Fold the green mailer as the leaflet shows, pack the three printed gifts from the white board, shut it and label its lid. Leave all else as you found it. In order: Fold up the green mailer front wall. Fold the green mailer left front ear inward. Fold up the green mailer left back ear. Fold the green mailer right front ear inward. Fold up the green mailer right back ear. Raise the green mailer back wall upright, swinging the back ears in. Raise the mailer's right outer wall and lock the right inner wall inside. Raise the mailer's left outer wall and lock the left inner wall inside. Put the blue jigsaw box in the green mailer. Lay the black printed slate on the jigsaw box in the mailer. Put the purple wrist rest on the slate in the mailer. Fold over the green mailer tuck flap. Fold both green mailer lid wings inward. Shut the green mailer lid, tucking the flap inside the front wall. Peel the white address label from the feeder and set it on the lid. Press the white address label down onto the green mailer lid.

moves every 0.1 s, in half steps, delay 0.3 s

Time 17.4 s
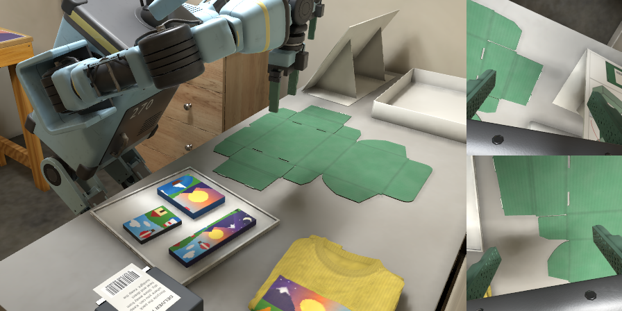C530 R532601489499600500544501590110e475559440 L561594603501600499544500590110e509556658

hold
E491499
E469497
E437494
E404491
E378488
E363487
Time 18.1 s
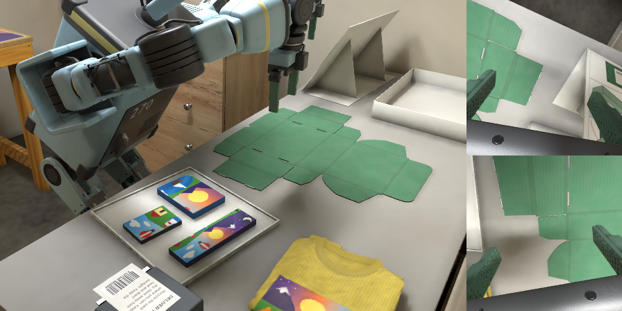C530 R532601489499600500544501590110e475559440 L561594603501600499544500590110e509556658

E362487
E374488
E399490
E433494
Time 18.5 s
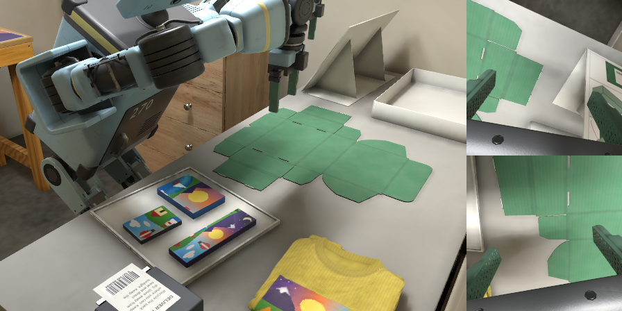C530 R532601489499600500544501590110e475559440 L561594603501600499544500590110e509556658

hold
hold
hold
hold
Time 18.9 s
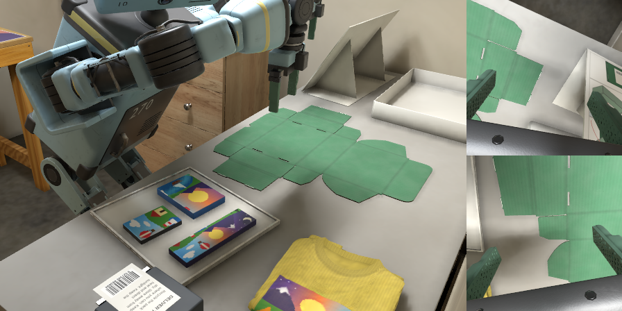C530 R532601489499600500544501590110e475559440 L561594603501600499544500590110e509556658

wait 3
E511499
E535497
E565494
E585493
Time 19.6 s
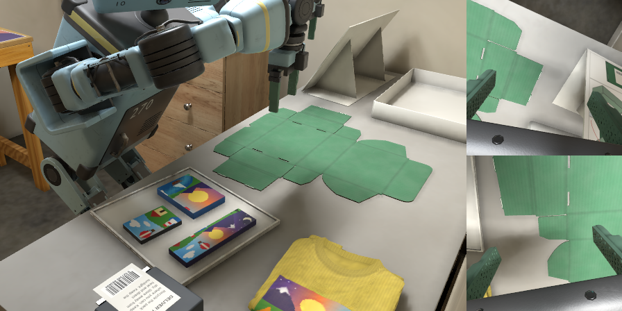C530 R532601489499600500544501590110e475559440 L561594603501600499544500590110e509556658

E585493
E561495
hold
hold
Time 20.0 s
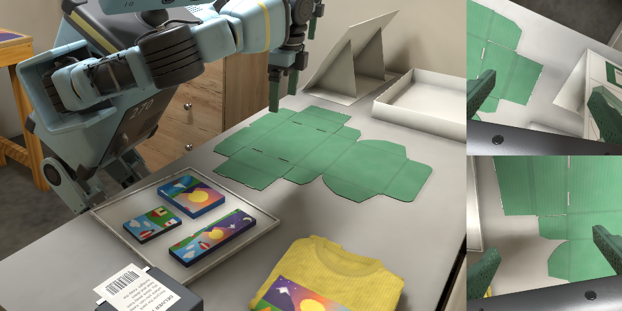C530 R532601489499600500544501590110e475559440 L561594603501600499544500590110e509556658

hold
hold
hold
hold
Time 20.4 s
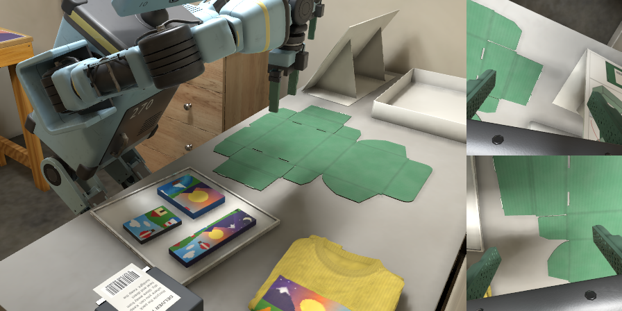C530 R532601489499600500544501590110e475559440 L561594603501600499544500590110e509556658

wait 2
L500502503500498500500
L498502504498496501500
L498504507497496500500
L497506510497494500500e493510510
L494508512497492502500e490508510
L494510512494490502500e489514513
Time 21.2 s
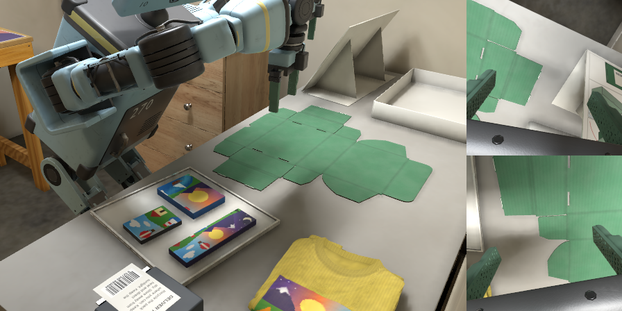C530 R532601489499600500544501590110e475559440 L561594603501600499543501590110e509557658

L494512512494488502500e490520517
L492514513494486502500e490522517
L491516512492486503500e490526517
L490520510491486504500e490530517
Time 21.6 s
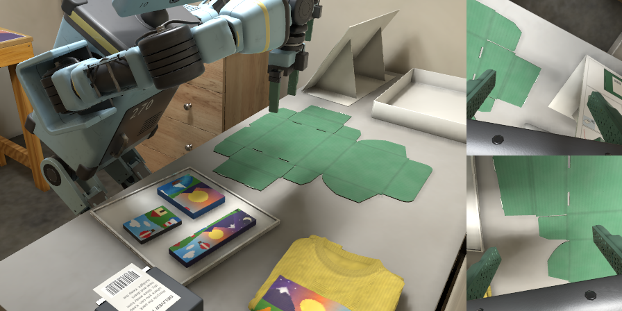C530 R532601489499600500544501590110e475559440 L560596605500600496537504593110e507559661

L489522505491486504500e492532516
L490524503489486505500e495534514
L489524498490488507500
L488526491490488507500
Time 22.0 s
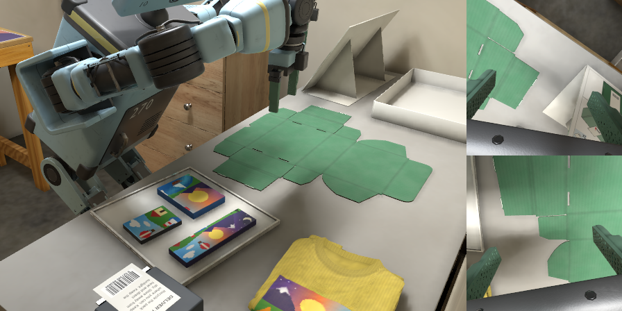C530 R532601489499600500544501590110e475559440 L558600608498599489527511596110e505565665

L488528484489488508500
L487528479489490508500
L485526473489492508500e508546504
L487524465489494508500e518548497
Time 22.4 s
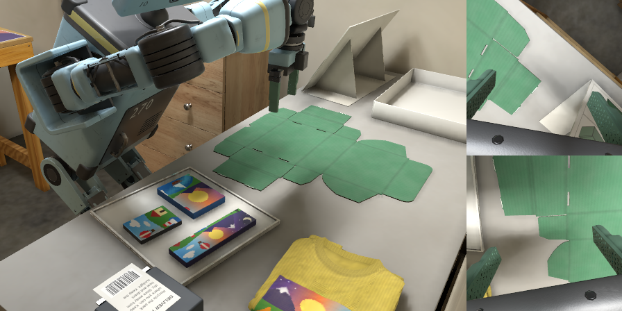C530 R532601489499600500544501590110e475559440 L555605607495598481517519597110e505574668

L486522458492496509500e523544491
L486522453492496509500e526542488
Re500502500 L485518449492498509500e528538484
L484512445493502508500e536532478
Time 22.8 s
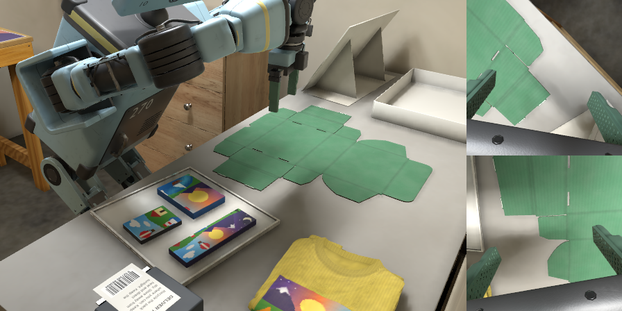C530 R532601489499600500544501590110e475559440 L553611601490596472509529595110e507584668

L482508439495502506500e540528473
L479506438499504506500e542522469
L476502441501504504500e541514468
L477500442501506502500e540506466
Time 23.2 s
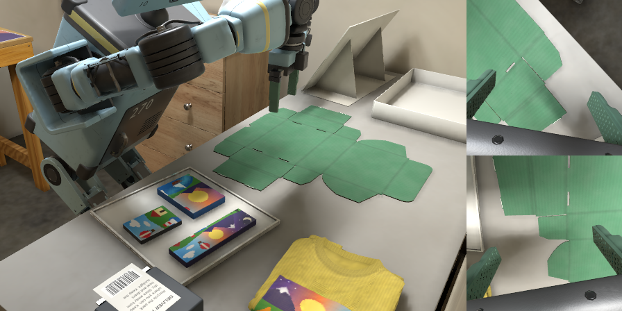C530 R532601489499600500544501590110e475559440 L549615590485593467506534594110e513593665

L476498443503506500500e540498463
L475496446504506499500e539492462
L473494450506506498500e536486464
L472494456508506497500e534484462
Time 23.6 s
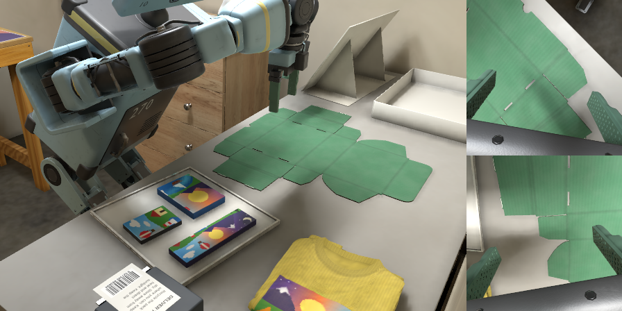C530 R532601489499600500544501590110e475559440 L544615577481593468508534594110e523596657

L474494462509506496500e532478462
L477494465511504495500e528470464
L478494469511504495500e526470464
L478494474511504492500e522468466
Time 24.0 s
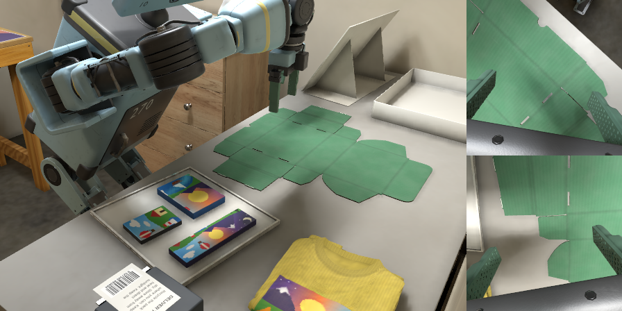C530 R532601489499600500544501590110e475559440 L539614566481595474513529595110e531593649

L482494479511502492500e519466469
Re501500502 L483496483511502492500e514466472
L485496486511500492500e511466475
L487496489510500490500e509470478
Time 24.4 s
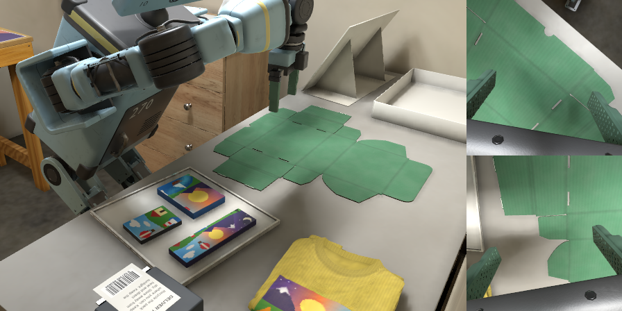C530 R533601489499600500544501590110e475559440 L533613559485597483518520596110e537587641

L490496493510500490500e506468478
L492498496510500493500e504472482
L493498498508500494500e501472484
L494498499505500494500e499476488
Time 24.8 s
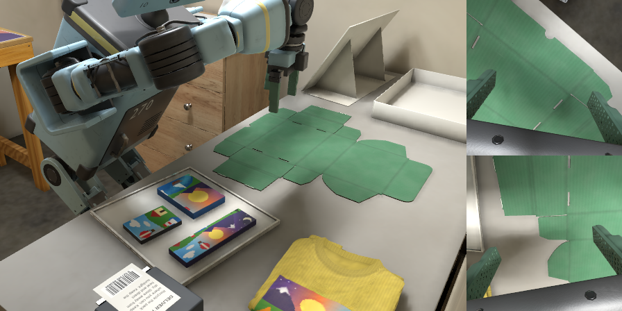C530 R532601489499600500544501590110e475559440 L530612556492599491519510598110e539579635

L496498498505498494500e500480490
L496500498504498495500
L497500500503500498500
hold
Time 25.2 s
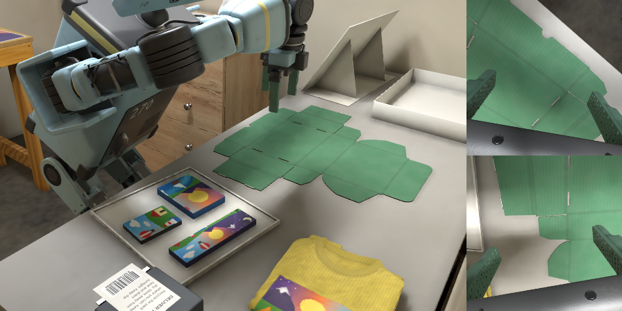C530 R533601489499600500544501590110e475559440 L529612555497600498519503598110e540573631

hold
hold
B497505500
B492514500
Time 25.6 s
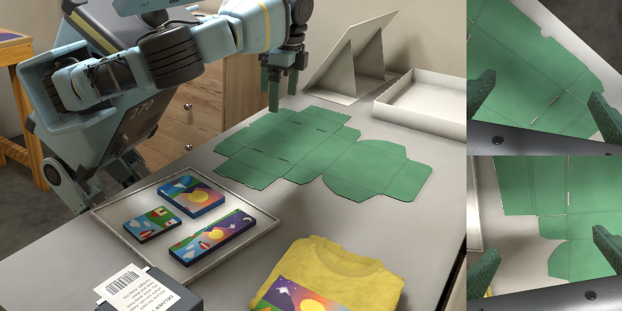C530 R532601489499600500544501590110e475559440 L528612555500600500518500598110e540571630

B487522500
B483527500
B482529500
B483528499
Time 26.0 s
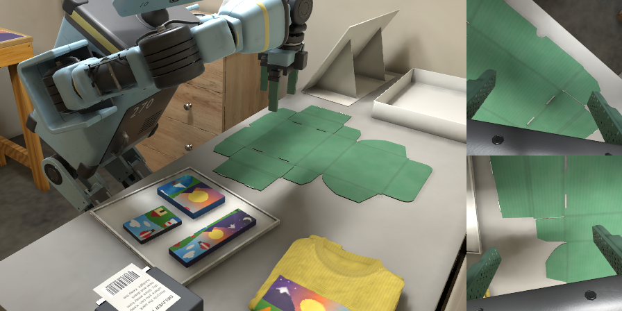C530 R532601493499600500544500590110e475559443 L528612558500600500518500598110e540571633

B485523499
B489517500
B495509500
hold
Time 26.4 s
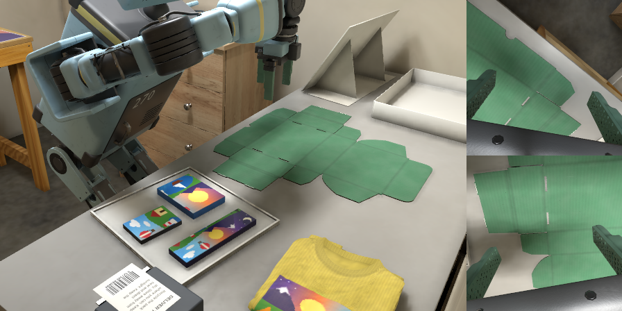C530 R531601508499600500544501590110e473559457 L526612574500600500519500598110e539572647

hold
hold
hold
hold
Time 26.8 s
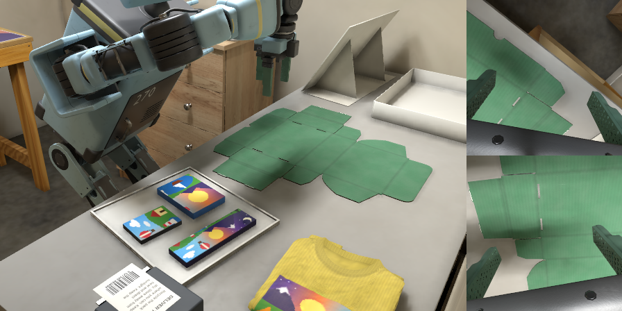C530 R530601512499600499544501590110e473559463 L526612578500600500519500598110e538572653

hold
hold
R506496535528522501490 L502500499500496500460
R512488571555544504500 L503502500498490501460
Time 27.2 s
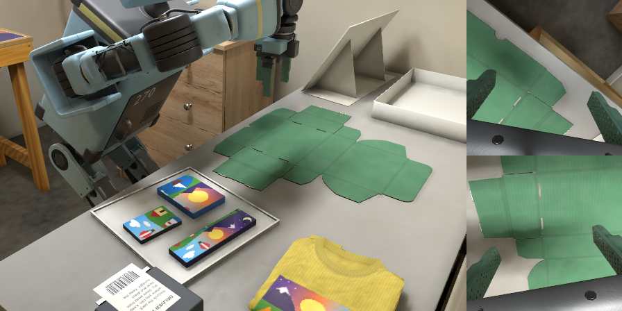C530 R530601512499600500544501590110e473559462 L526612577500600500519500598110e538572652

R517476577563552508500 L504504499497488502460
R522464573566556511500 L504504499498488501460
R527450567567558517500 L502502499498490501460
R534438559568558522500e497526482 L500502497498490501460
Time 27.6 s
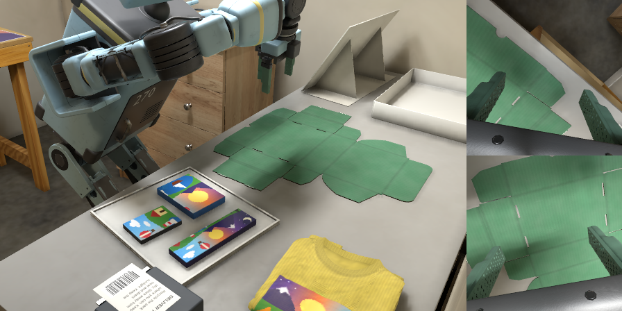C530 R532599521500597526562480576100e473562461 L526612577499600499514501599082e538572653

R538428549566556526500 L503502498498490501460
R545422537567556530500 L503502498498488501469
R551416525568556535500 L502502496498490501500
R556414511568554539500 L501502494498492501500
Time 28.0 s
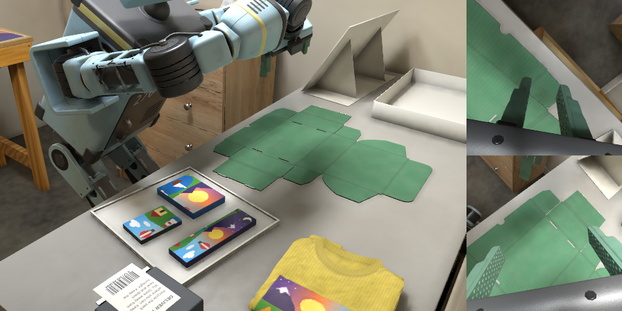C530 R539587536509573567590465526100e473569457 L527612577498600498506502600024e538572653

R560414498570552541500 L501502494500492503500
R565418484569550543500 L501502494500490503500
R567424470570548545500 L498504494498492501500
R570430461572546547500e490500490 L497504492498494501500
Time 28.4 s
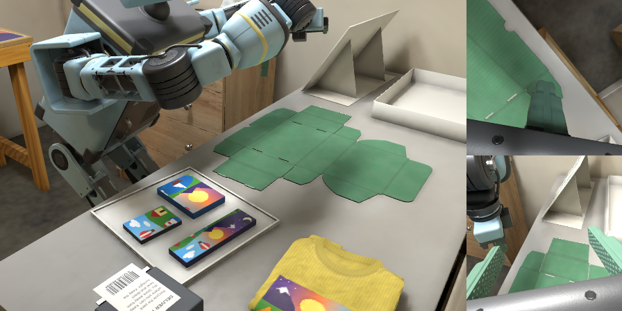C530 R550569540528537588596492473100e473574454 L527613576497600496498503600000e538573653

R570440451573542548500e494488495 L497502490500494500500
R570450441574540550500e491486494 L496502488500494500500
R570466433574540553500 L496504488501494502500
R568476430575538551500 L495504486
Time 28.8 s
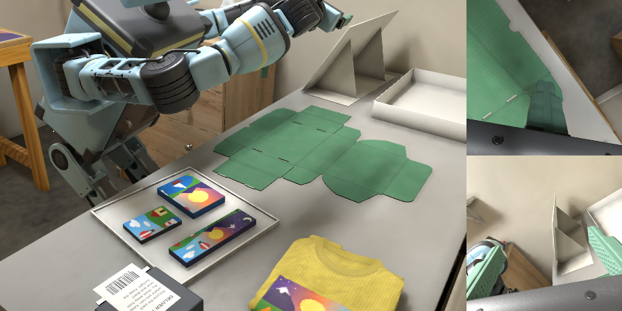C530 R566552533553504585574545451100e472576453 L527614574496600496492504600000e538573653

R564494428575538551500 L492504486500496500500
R561510428575536551500 L491504484500496500500
R555526430575536551500 L490504483
R549542434574534553500 L490504483501498502500
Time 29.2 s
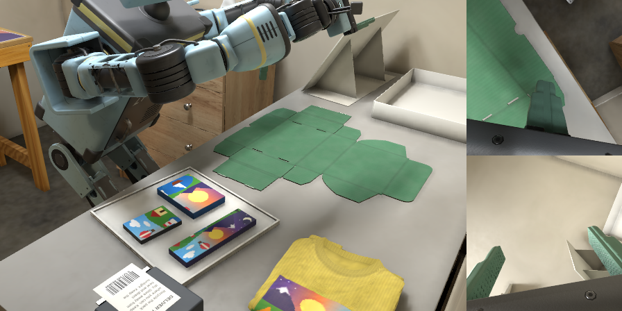C530 R581546518578488561534591475100e470571452 L526614571496600496489503599000e540572649

R539554439572536551500 L489504481503498500500
R531562447567534547500 L487504482
R516542471540522530500 L492504489
R504514492513508511500
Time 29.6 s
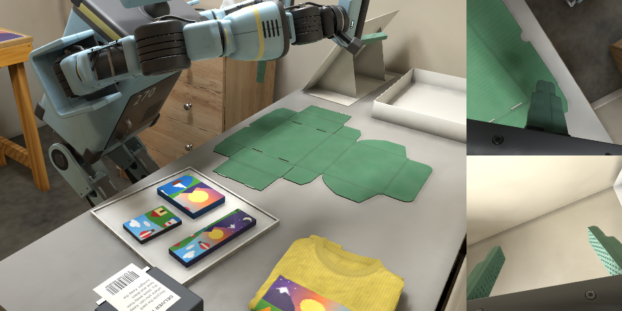C530 R593552502595495532496596527100e468560456 L524615568495600497486502599000e541571645

hold
hold
R503530490520510517500 L495500494
R507560482542522534500 L489502486502500499500
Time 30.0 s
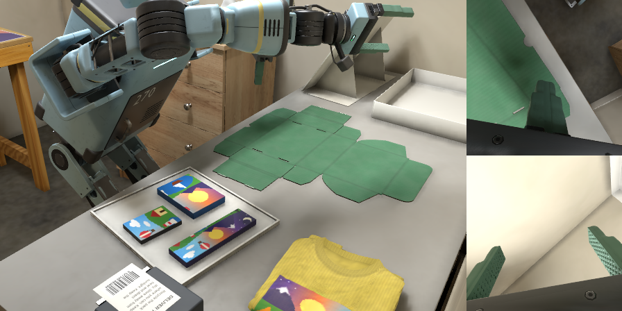C530 R595559497598506518486585551100e468552461 L522616566496600497486502599000e542571642

R506568481547528537500 L487504485
R499564486543528535500 L488504487503502500500e502488479
R493560490538526532500e506480538 L488504487
R490562493538526532500e509508506 L488504487
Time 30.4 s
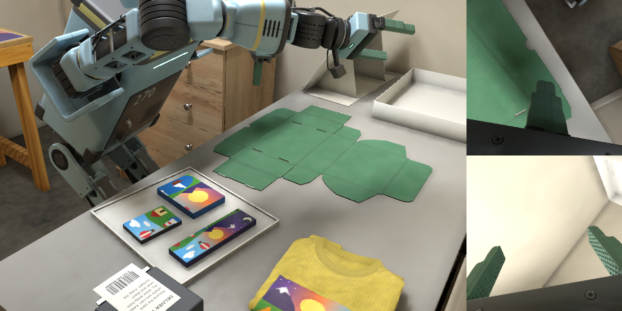C530 R596566494598515512481573565100e468549465 L521616564496600498486501599000e543570640

R479580498544530540500e516534481 L484506482502502499500
R466598508551538549500e522556469 L481508477504504499500
R451604518553544555500e525558479 L478508477504504499500
R440600527549546556500e521536502 L476508478504504499500
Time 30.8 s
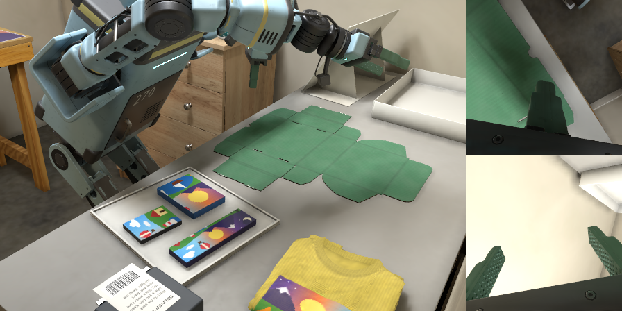C530 R594581492591540499484540590100e470545473 L518617561496600499487500599000e543568635

R427594536543544558500e520518517 L472508479
R418584543537544560500 L472508479502504499500
R408574548530544560500 L470510480503506498500
R401564551523544562500 L469512478504506499500
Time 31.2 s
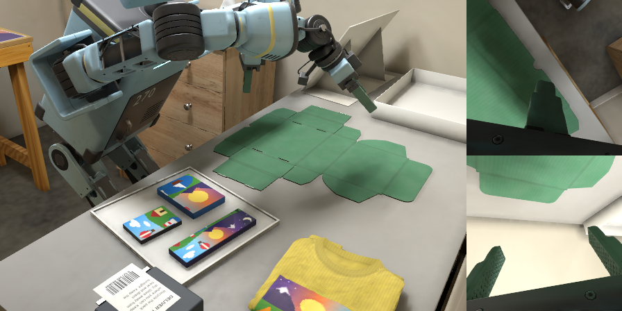C530 R583604497566575494508500600100e475555469 L513619556497600503490497599000e544567626

R392550552517542564500e517510530 L470512480504504499500
R394538551512538561500e517504533 L471510481504504499500
R431520534507526540500e510504520 L480506490
R476506511e505504506 L492502496
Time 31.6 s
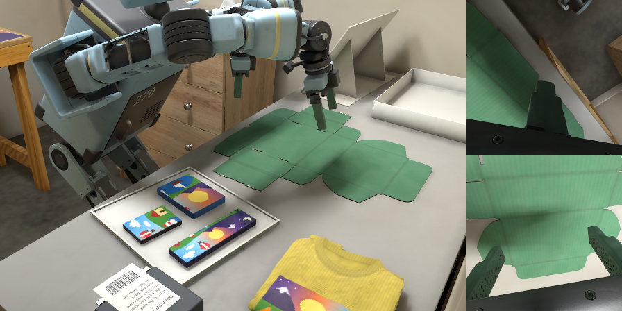C530 R564618506530596497540490591100e479559474 L507621551498600505494494600000e544566617

hold
hold
hold
hold
